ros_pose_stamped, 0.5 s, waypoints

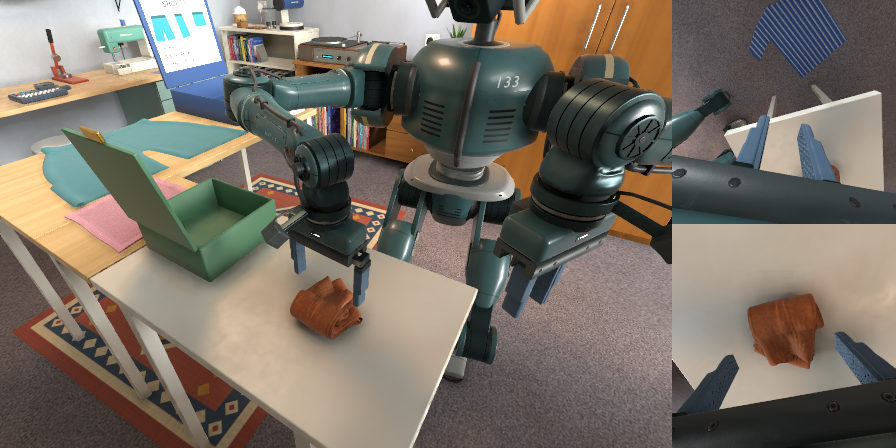R 504 -141 84, 1 0 -100, -25 -97 0, 110. L 525 125 172, 0 0 -100, 77 -64 0, 33. Base. Camera 873 34 482, -75 -32 -58, -39 92 -1
right_pose: {position: {x: 0.5039, y: -0.1412, z: 0.0838}, orientation: {x: 0.992, y: -0.125, z: 0.003, w: 0.002}}
right_gripper: {position: 0.1096}
left_pose: {position: {x: 0.5247, y: 0.1252, z: 0.1720}, orientation: {x: -0.905, y: -0.425, z: 0.001, w: 0.001}}
left_gripper: {position: 0.0332}
base: {forward: 0.0000, left: 0.0000, turn_left: 0.000}

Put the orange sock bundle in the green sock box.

right_pose: {position: {x: 0.5087, y: -0.1534, z: 0.0149}, orientation: {x: 0.992, y: -0.124, z: 0.003, w: -0.002}}
left_pose: {position: {x: 0.5247, y: 0.1252, z: 0.1721}, orientation: {x: -0.905, y: -0.425, z: 0.001, w: 0.001}}
base: {forward: -0.0001, left: 0.0000, turn_left: 0.000}
